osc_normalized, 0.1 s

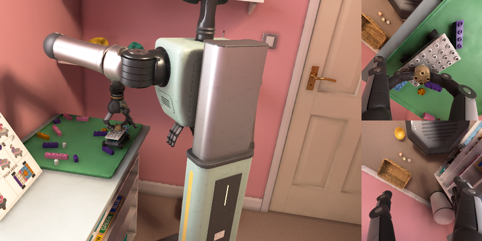R 348 -157 8, 0 0 -100, 0 100 0, 126, tips 0 -75 145, 23 74 147, 0 74 147, -23 74 147. L 456 152 77, 1 -2 -100, -8 100 -2, 26, tips 0 23 128, 23 -84 143, 0 -21 129, -23 -79 145. Base. Camera -818 646 716, 76 -51 -39, -52 -85 9

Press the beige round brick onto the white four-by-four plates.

[0.000, 0.000, 0.000, 0.000, 0.000, 0.000, -1.00, 0.000, 0.000, 0.000, 0.000, 0.000, 0.000, 0.000, 0.000, 0.000, 0.000, 0.000, 0.000, -0.004, 0.004, -0.009, 0.000, 0.000, 0.000, 0.83, 0.000, 0.000, 0.000, 0.000, 0.000, 0.000, 0.000, 0.000, 0.000, 0.000, 0.000, 0.000, 0.000, 0.000, 0.000]
